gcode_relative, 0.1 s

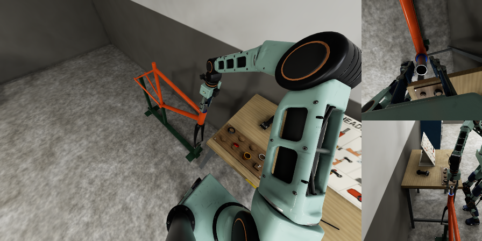R 408 430 88, 0 0 -100, 100 -1 0, 51. Base. Camera -33 185 683, 36 39 -85, 73 -68 0

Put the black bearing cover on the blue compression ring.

G91 G1 X-0.3 Y-2.0 Z25.1 A0.0 B0.0 C0.0 S62.8
